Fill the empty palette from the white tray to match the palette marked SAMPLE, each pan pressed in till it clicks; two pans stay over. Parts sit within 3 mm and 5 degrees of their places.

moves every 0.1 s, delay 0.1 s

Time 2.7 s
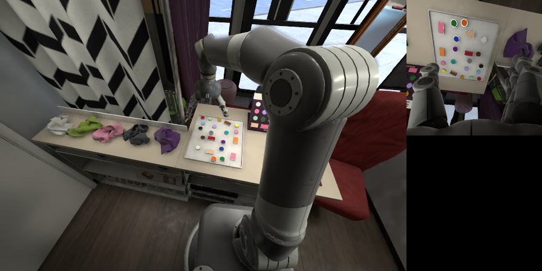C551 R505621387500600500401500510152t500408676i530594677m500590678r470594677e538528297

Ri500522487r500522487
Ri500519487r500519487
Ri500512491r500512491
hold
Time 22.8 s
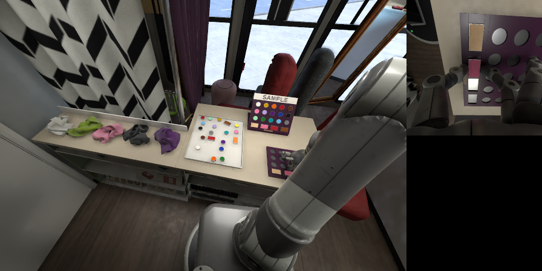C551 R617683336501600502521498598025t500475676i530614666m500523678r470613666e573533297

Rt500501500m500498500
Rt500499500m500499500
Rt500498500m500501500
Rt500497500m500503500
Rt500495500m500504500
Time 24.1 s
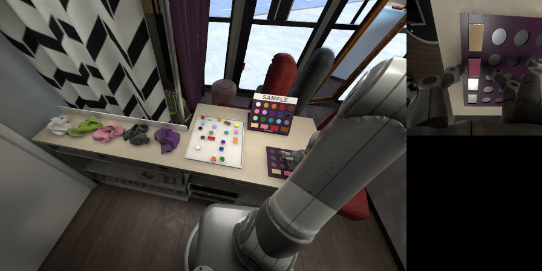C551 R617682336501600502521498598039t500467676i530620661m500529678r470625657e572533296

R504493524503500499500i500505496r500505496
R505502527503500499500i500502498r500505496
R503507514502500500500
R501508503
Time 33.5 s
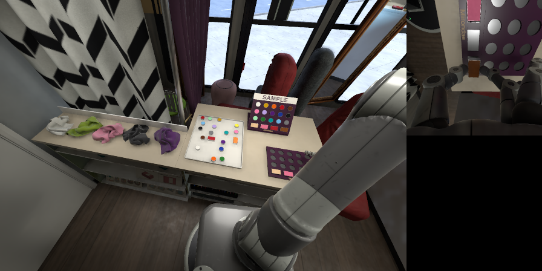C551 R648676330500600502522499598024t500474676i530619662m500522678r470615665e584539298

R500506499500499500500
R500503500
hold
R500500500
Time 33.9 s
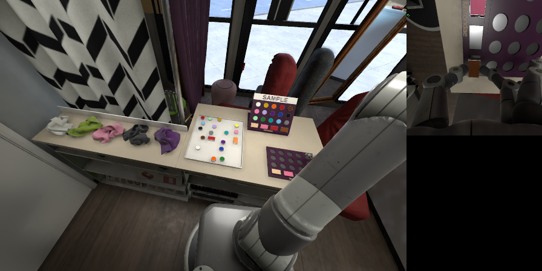C551 R648679329500600501520499598024t500474676i530619662m500522678r470615665e585540299

hold
hold
R500505501
R500509501
R500509500
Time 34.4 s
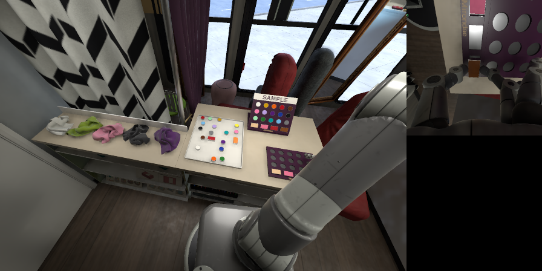C551 R648681329500600502521498598024t500474676i530619662m500522678r470615665e586541299

R501507500
R500504500
R500501500
hold
hold
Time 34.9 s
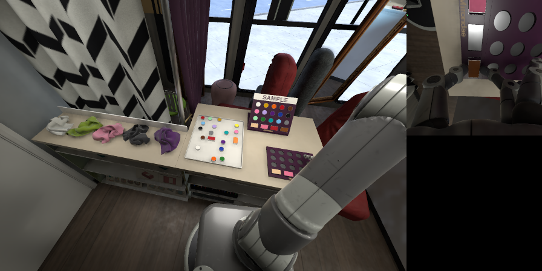C551 R648683329500600501521499598024t500475676i530619662m500522678r470615665e587542300

Rt500501499m500498499r500502499
Rt500499500m500499500r500501500
Rt500498500m500502500
Rt500497500m500503500
Rt500495500m500504500
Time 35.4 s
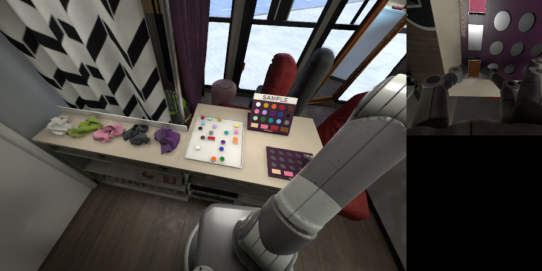C551 R648683330500600501521499598027t500474676i530619662m500524678r470615666e587542300

Rt500492500i500502499m500506500r500503498
Ri500504497r500507495
Rt500496500i500505496
Rt500499500i500504496r500507494
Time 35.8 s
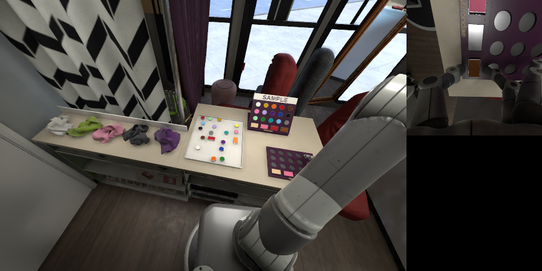C551 R648683329500600502521498598039t500467676i530622660m500529678r470619662e587542300

Rt500501500
R500496500i500503497r500504496
R500489500
R502487508501499499500r500502498
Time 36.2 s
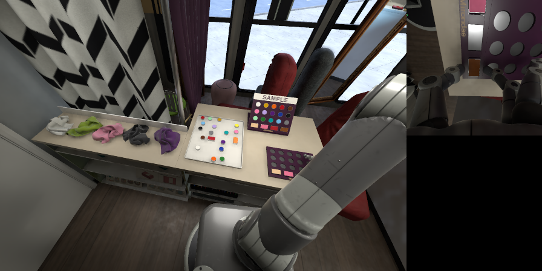C551 R648682329500600502521498598039t500467676i530621661m500530678r470622659e586541300

R505493523504499499500
R505501527504500500500i500504496r500503497
R502507514i500504496r500505496
R500508503
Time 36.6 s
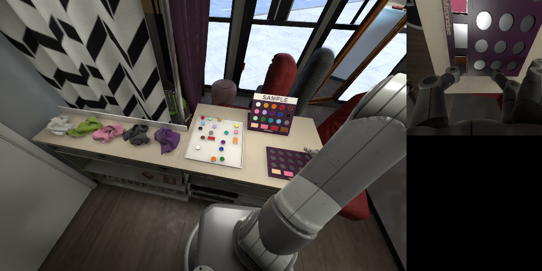C551 R650680338501600505520495598039t500468676i530622660m500530678r470621660e586542301

R499508499i500503497r500504496
R500509500r500501499
hold
Rt500498501
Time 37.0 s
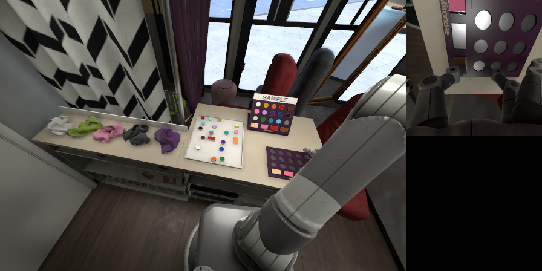C551 R650681338501600505520495598038t500469675i530621660m500530678r470625656e587542302

Rt500498502i500503497
hold
R499502501502499500500t500499501i500504496m500497499
R499494501502497500500t500505499i500502498m500489497r500496503
R491488506501494500500t500511497i500499501m500481494r500493506
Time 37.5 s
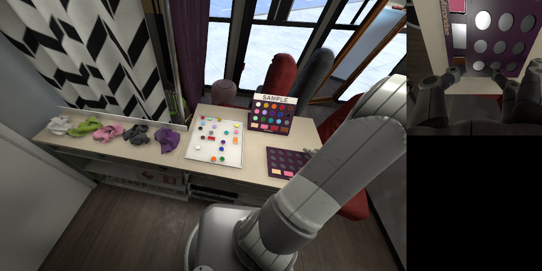C551 R650680338501600505519495598037t500468676i530620661m500528678r470625657e587542302

R479485515501490499500t500514496i500495504m500480493r500493506
R468489525500487499500t500498501i500505496m500507502r500503497
R462495530499486500500m500514505
R459499532499486500500i500507494
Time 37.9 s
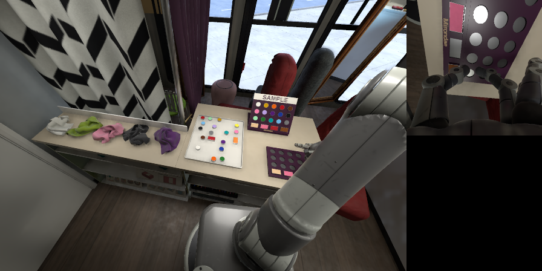C551 R640675346501600505503495600017t500476674i530619662m500517675r470621660e581539300

R459500532500486500500i500504496
R459500532500486500500
R459500531499486501500
R458500532499486501500i500504496
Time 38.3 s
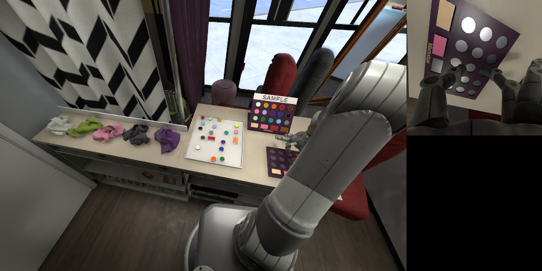C551 R621675360500600505481495598033t500471675i530621660m500527678r470624657e574537304

R459500532500486500500i500503497
R459500532500486500500
R459500532500486500500
R459500532500486500500i500503497e484505514
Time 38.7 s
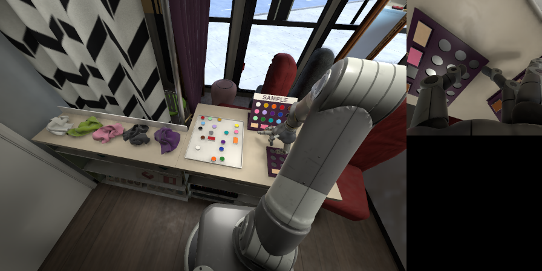C551 R603675374499600503460496592033t500471676i530620661m500527678r470624657e568538309

R458500532500486500500
R458500532500487500500i500503497
R459500532500487500500i500503497
R459500531500486500500i500503497
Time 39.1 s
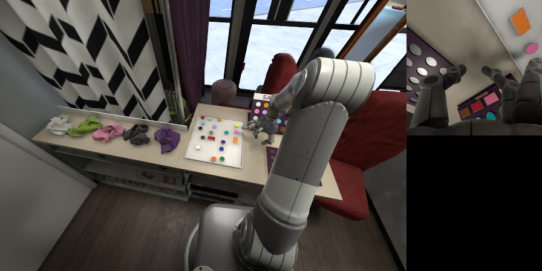C551 R584675388498600502442497581033t500471676i530619662m500527678r470624657e561541315

R459500531500486500500i500506494
R459500532500486500500
R459500532500486500500
R459501532500486500500
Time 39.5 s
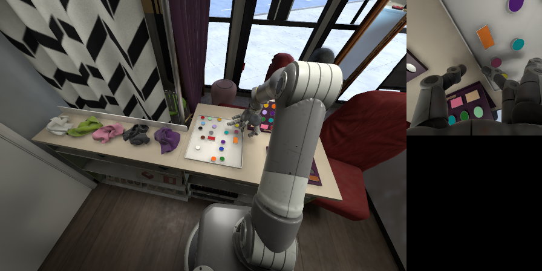C551 R566675402498600501426498567033t500471676i530618662m500527678r470624657e556545322

R459500532500486500500
R459500532500490500500
R459500531501496500500
R458500531501499500500
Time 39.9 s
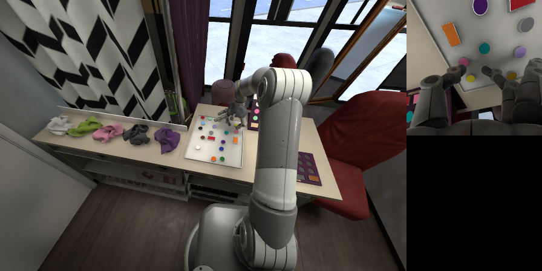C551 R548675416498600500415499553033t500471676i530619662m500527678r470624657e550553331

R458500532
R459500532
R460500532
R462501530
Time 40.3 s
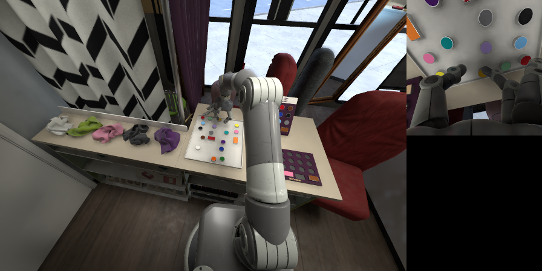C551 R529675430499600500415499553033t500471676i530619662m500527678r470624657e541563339

R466502526
R472503521
R480504516
R488506510
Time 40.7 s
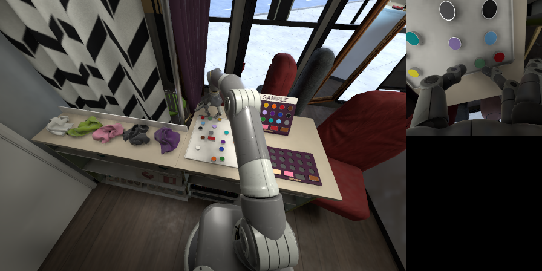C551 R515676441499600500415499553033t500471676i530619662m500527678r470624657e532577347

R495507505
R500505501
R501503500
R500501500
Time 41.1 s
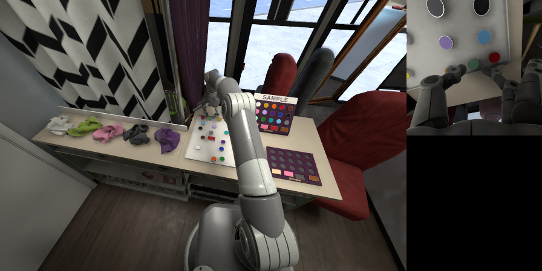C551 R513678443499600501415498553033t500471676i530619662m500527678r470624657e530582349

hold
hold
hold
R500507499
R499513498
